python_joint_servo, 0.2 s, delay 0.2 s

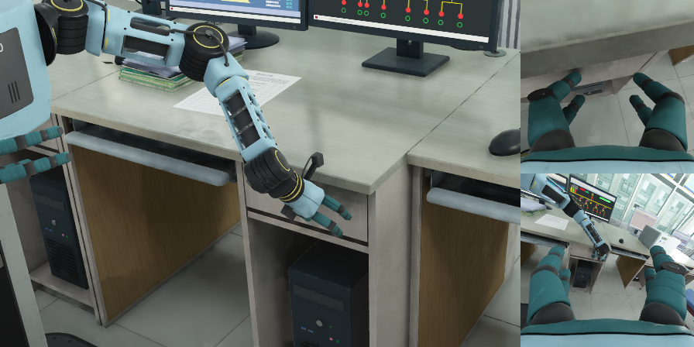R joints 2 49 5 131 121 -57 19, 388 -107 399, 18 98 -7, 92 -14 36, 112, tips 19 -66 131, 19 66 131, -19 66 131, -19 -66 131. L joints 67 46 -101 76 -139 80 35, 527 434 42, 15 65 -75, 98 -22 0, 69, tips 19 42 131, 19 -43 131, -19 -42 131, -19 43 132. Torso joints 589. Camera 1237 -691 841, -54 70 -46, 81 58 -7
right.servo_j([0.033, 0.849, 0.083, 2.294, 2.116, -0.996, 0.338])
right.gripper.move(0.112)
right.move_thumb(0.019, -0.066, 0.131)
right.move_index(0.019, 0.066, 0.131)
right.move_middle(-0.019, 0.066, 0.131)
right.move_ring(-0.019, -0.066, 0.131)
left.servo_j([1.168, 0.805, -1.757, 1.322, -2.428, 1.402, 0.617])
left.gripper.move(0.069)
left.move_thumb(0.019, 0.042, 0.131)
left.move_index(0.019, -0.043, 0.131)
left.move_middle(-0.019, -0.042, 0.131)
left.move_ring(-0.019, 0.043, 0.132)
torso.move(0.589)

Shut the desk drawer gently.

right.servo_j([0.031, 0.849, 0.085, 2.293, 2.116, -0.997, 0.337])
left.servo_j([1.179, 0.749, -1.748, 1.374, -2.426, 1.493, 0.663])
left.gripper.move(0.099)
left.move_thumb(0.019, 0.054, 0.131)
left.move_index(0.019, -0.060, 0.130)
left.move_middle(-0.019, -0.054, 0.131)
left.move_ring(-0.019, 0.054, 0.132)
